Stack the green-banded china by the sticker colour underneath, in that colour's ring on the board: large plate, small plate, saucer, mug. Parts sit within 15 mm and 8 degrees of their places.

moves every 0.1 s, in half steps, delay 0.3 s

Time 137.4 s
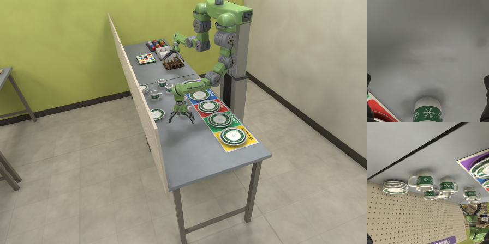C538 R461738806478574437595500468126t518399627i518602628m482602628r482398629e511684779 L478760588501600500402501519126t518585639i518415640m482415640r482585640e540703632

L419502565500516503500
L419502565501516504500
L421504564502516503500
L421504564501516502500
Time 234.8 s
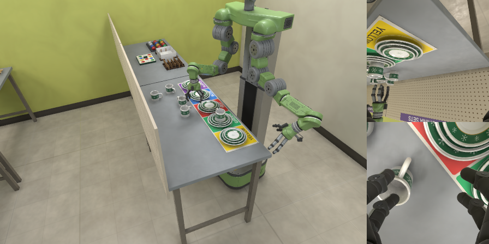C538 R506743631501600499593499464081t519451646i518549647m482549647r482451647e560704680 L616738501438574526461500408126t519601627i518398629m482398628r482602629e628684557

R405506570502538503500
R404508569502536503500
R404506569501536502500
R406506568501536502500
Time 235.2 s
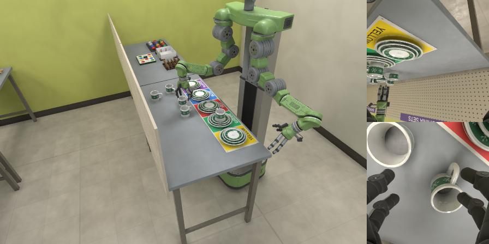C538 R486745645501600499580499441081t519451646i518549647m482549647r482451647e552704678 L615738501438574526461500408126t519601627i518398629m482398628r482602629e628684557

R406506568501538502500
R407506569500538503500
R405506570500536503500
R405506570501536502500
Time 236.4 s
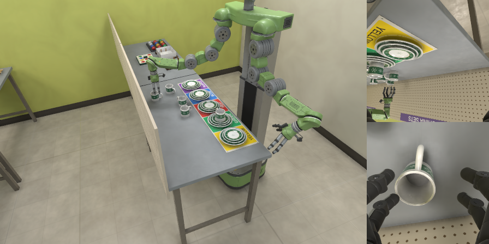C538 R425749688501600500511500401081t519451646i518549647m482549647r482451647e500687687 L615738501438574526461500408126t519601627i518398629m482398628r482602629e628684557

hold
R501498502501500502500
hold
hold
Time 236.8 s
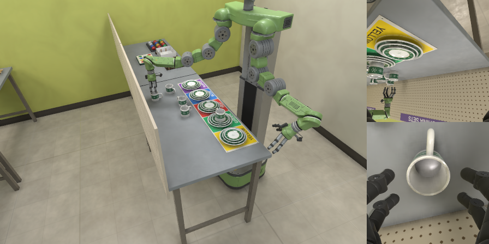C538 R422749690501600500507500400081t519451646i518549647m482549647r482451647e499686687 L615738501438574526461500408126t519601627i518398629m482398628r482602629e628684557

R500524500
R500546500
R500554500
R500552500
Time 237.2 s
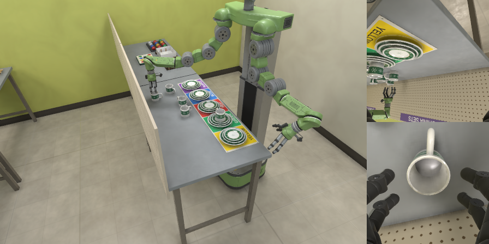C538 R422749690500600500507500400081t519451646i518549647m482549647r482451647e499686687 L615738501438574526461500408126t519601627i518398629m482398628r482602629e628684557

R501542502
R503530500
R501514502498500501500
hold
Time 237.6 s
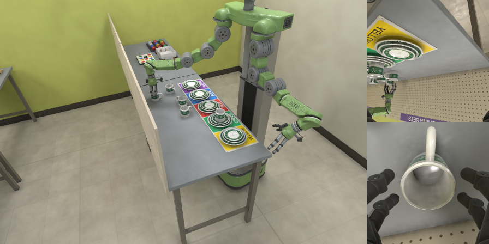C538 R422761690500600500507500400081t519451646i518549647m482549647r482451647e498688687 L615738501438574526461500408126t519601627i518398629m482398628r482602629e628684557

hold
Rt500503500i500497500m500497500r500503500
Rt500508500i500491500m500492500r500508500
Rt500511500i500488500m500488500r500512500
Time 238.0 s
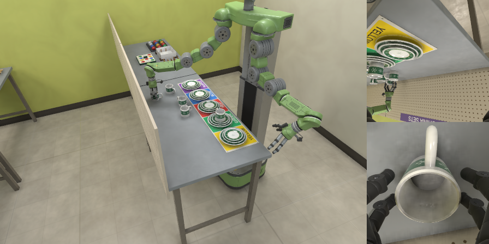C538 R422764690500600500507500400081t519451646i518549647m482549647r482451647e498688687 L615738501438574526461500408126t519601627i518398629m482398628r482602629e628684557

Rt500509500i500488500m500488500r500512500
Rt500510500i500488500m500488500r500512500
Rt500511500i500488500m500488500r500512500
Rt500502499i500496499m500497499r500504499
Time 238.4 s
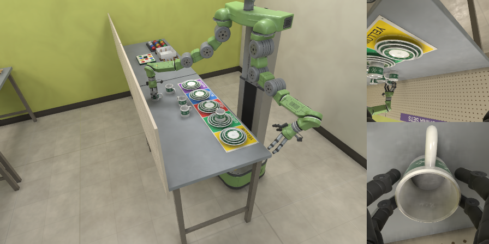C538 R422764690500600500507500400063t519460647i518539647m482540647r482460647e498688687 L615738501438574526461500408126t519601627i518398629m482398628r482602629e628684557

Rt500507498i500486497m500488497r500513497
Rt499514496i500477494m500479494r500522494
Rt499516497i500475494m500477494r500524494
Ri500476494r500524494
hold
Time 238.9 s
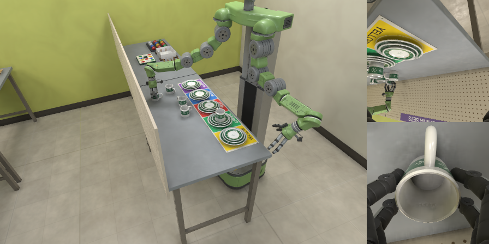C538 R422764690500600500507500400054t519465646i518535646m482533646r482466646e498688687 L615738501438574526461500408126t519601627i518398629m482398628r482602629e628684557

hold
hold
hold
R503496500
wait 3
R503486500
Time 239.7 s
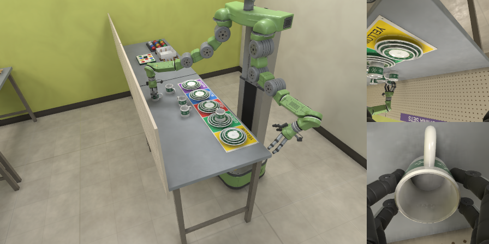C538 R422764690500600500507500400053t519465646i518534646m482533646r482466646e498688687 L615738501438574526461500408126t519601627i518398629m482398628r482602629e628684557

R503472500
R504458502
R507446500499496498500
R523438498494488495500
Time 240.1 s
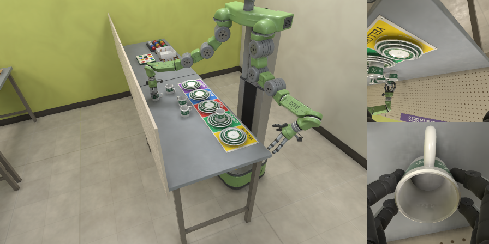C538 R422762690500600500507500400053t519465646i518534646m482533646r482466646e499688687 L615738501438574526461500408126t519601627i518398629m482398628r482602629e628684557

R541438495489476491500
R560448494483464487500
R575458491480454485500
R582464488477450485500
